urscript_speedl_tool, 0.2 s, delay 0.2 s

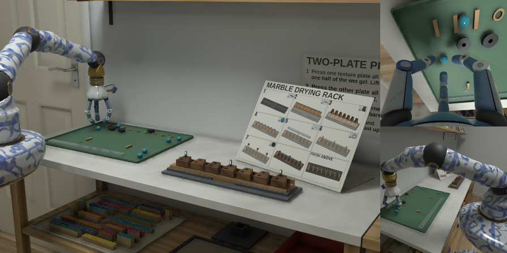R -390 545 2170, -1 100 0, 29 0 -96, 38, tips 0 -26 146, 24 14 146, -23 13 146. Base. Camera 597, 0 26 97, 100 1 0

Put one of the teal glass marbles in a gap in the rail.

speedl(in_tool([-0.007, 0.008, 0.018, 0.00, 0.00, 0.00]), a=5)
rq_move(216)
set_thumb([0.000, 0.016, 0.009])
set_index([-0.010, -0.009, 0.004])
set_middle([0.009, -0.007, 0.004])
set_base([0.000, 0.000, 0.00])
